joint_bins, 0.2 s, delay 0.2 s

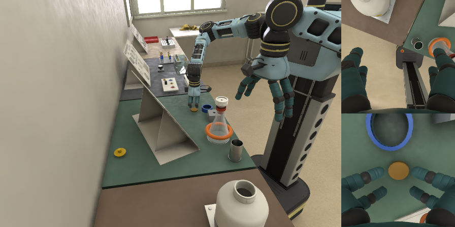R joints 62 74 -92 115 69 -67 -5, 377 -319 27, 0 0 -100, 64 76 0, 37, tips 19 -26 111, 19 26 111, -19 26 111, -19 -26 110. L joints 93 38 -71 87 -89 111 -40, 508 186 334, 0 0 -100, 0 -100 0, 112, tips 19 66 131, 19 -66 131, -19 -66 131, -19 66 131. Torso joints 717. Base. Camera 931 478 613, -38 -75 -54, -88 48 -6

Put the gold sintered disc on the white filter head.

127 124 123 122 126 133 128 84 128 128 128 128 128 128 128 128 128 128 128 128 128 128 128 129 128 128 128 255 128 128 128 128 128 128 128 128 128 128 128 128 129 128 128 128
